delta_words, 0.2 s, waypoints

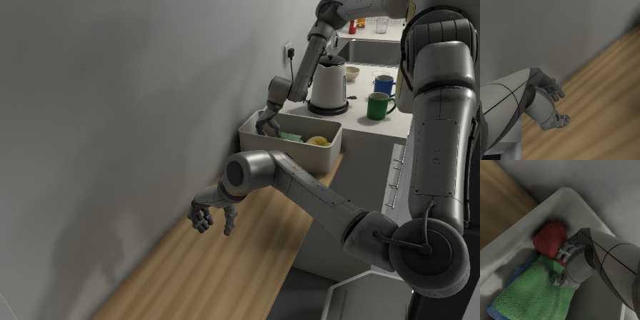R 87 764 1334, 34 94 -7, -87 34 36, 36, tips 14 25 134, 25 76 135, 7 77 135, -11 78 132. L -93 615 671, 0 100 0, 86 0 -50, 40, tips 14 -23 134, 25 -78 136, 7 -79 135, -11 -79 131. Camera 818, -3 54 84, 100 6 0

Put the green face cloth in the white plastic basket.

R down 5 away 1 tipright 1t500500500i500500500m500500500r500500500 L right 0 open 1t500500500i500500500m500500500
